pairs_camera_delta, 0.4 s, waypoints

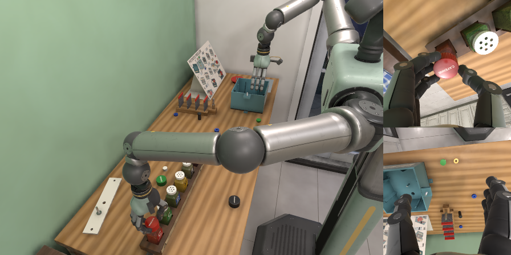R 351 -241 1268, 5 79 61, -37 58 -73, 126, tips 0 -75 145, 23 74 147, 0 74 147, -23 74 147. L -133 311 814, 9 82 57, 84 -37 40, 40, tips 0 28 145, 23 -19 146, 0 -30 147, -23 -20 146. Base. Camera 859, -5 -80 -60

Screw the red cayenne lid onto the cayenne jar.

R: position x=+0 y=+0 z=+0 | L: position x=+1 y=+8 z=+6 rotation rx=+0.1 ry=+0.0 rz=+0.0 grip=-15 thumb thumb_x=+0 thumb_y=-12 thumb_z=-4 index index_x=+0 index_y=+3 index_z=-1 middle middle_x=+0 middle_y=+12 middle_z=-2 ring ring_x=+0 ring_y=+4 ring_z=-1 | base forward=+0 left=+0 turn_left=+0.0
